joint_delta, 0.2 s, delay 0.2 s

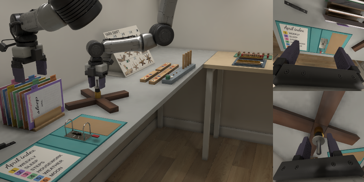R joints 5 -6 -43 80 -1 -88 134, 328 48 86, 0 0 -100, -100 1 0, 44. L joints -12 61 -11 112 54 -81 25, 330 448 239, 0 0 -100, 0 -100 0, 94. Torso joints 752. Base. Camera -456 1215 518, 42 -85 -32, -90 -44 -2

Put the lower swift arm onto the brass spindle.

R499500500511499490500503 B500500500
